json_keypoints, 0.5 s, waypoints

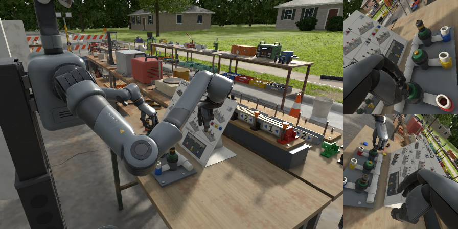R 524 -299 277, 0 0 -100, 42 91 0, 37, tips 16 20 123, 26 74 124, 6 74 125, -13 40 66. L 451 76 136, 0 1 -100, -65 76 0, 18, tips 17 -29 123, 25 -63 125, 6 -65 124, -13 -41 59. Base. Camera -14 -903 665, 49 78 -39, 85 -53 0
{"right": {"points": [524.2, -299.6, 396.8, 511.6, -325.2, 276.8, 535.9, -273.2, 276.8], "thumb": [16.4, 19.9, 123.4], "index": [26.0, 73.6, 124.3], "middle": [5.6, 74.0, 124.8], "ring": [-13.1, 40.3, 66.4]}, "left": {"points": [450.2, 75.4, 255.9, 438.1, 90.8, 136.0, 463.1, 62.0, 135.8], "thumb": [17.3, -29.0, 123.1], "index": [24.9, -62.5, 124.8], "middle": [5.6, -64.9, 124.2], "ring": [-13.3, -40.6, 59.4]}, "base": [0.0, 0.0, 0.000]}

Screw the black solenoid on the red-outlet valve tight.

{"right": {"points": [524.8, -299.4, 396.6, 512.0, -325.2, 276.6, 536.4, -273.0, 276.6], "thumb": [15.6, 19.8, 123.3], "index": [26.0, 74.0, 125.1], "middle": [5.6, 73.9, 124.8], "ring": [-13.2, 40.6, 66.4]}, "left": {"points": [453.3, 79.2, 256.6, 453.2, 91.5, 136.7, 454.1, 67.8, 136.6], "thumb": [20.3, -58.8, 111.3], "index": [23.9, -46.3, 118.9], "middle": [5.6, -49.8, 117.9], "ring": [-13.4, -42.6, 56.1]}}
